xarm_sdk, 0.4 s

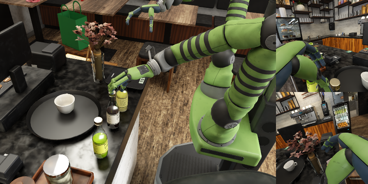R 529 -153 301, 22 74 -64, 98 -18 13, 118, tips 15 -28 141, 23 110 144, 6 110 144. L 498 303 219, 61 15 -78, -35 -83 -43, 58, tips 15 -4 146, 23 -77 144, 6 -78 144. Camera 259 990 772, 17 -77 -61, -97 -25 4
right.set_servo_cartesian([528.7, -152.8, 301.2, 168.7, -49.2, 88.2])
right.set_gripper_position(850)
right.move_thumb(15.1, -27.7, 140.8)
right.move_index(23.2, 110.2, 143.8)
right.move_middle(6.2, 110.4, 143.8)
left.set_servo_cartesian([497.6, 302.7, 219.2, -150.7, -27.2, -37.0])
left.set_gripper_position(418)
left.move_thumb(14.6, -4.3, 145.6)
left.move_index(23.0, -77.2, 143.6)
left.move_middle(6.5, -77.6, 143.8)

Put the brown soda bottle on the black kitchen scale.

right.set_servo_cartesian([529.6, -152.4, 300.9, 168.7, -49.1, 88.2])
left.set_servo_cartesian([520.3, 286.2, 166.8, -150.7, -27.3, -37.0])
left.set_gripper_position(423)
left.move_thumb(14.7, -4.0, 145.5)
left.move_index(23.0, -77.7, 144.2)
left.move_middle(6.5, -77.5, 143.8)
